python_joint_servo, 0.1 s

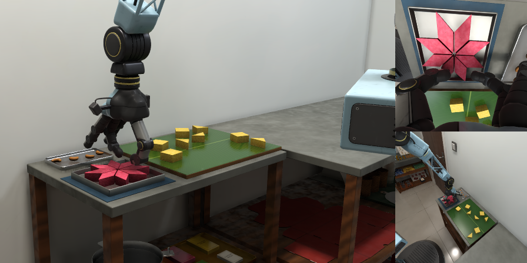R joints -5 46 -11 108 18 26 3, 702 -42 823, 3 -1 -100, 93 -37 4, 42, tips 0 -34 158, 30 124 157, 0 31 161, -30 124 157. Torso joints 535. Camera 99 906 1174, 39 -89 -24, -91 -41 2
arm.servo_j([-0.093, 0.808, -0.197, 1.878, 0.306, 0.448, 0.060])
arm.gripper.move(0.042)
arm.move_thumb(0.000, -0.034, 0.158)
arm.move_index(0.030, 0.124, 0.157)
arm.move_middle(0.000, 0.031, 0.161)
arm.move_ring(-0.030, 0.124, 0.157)
torso.move(0.535)

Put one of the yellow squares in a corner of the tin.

arm.servo_j([-0.072, 0.776, -0.197, 1.877, 0.282, 0.479, 0.025])
arm.gripper.move(0.041)
arm.move_ring(-0.030, 0.123, 0.158)
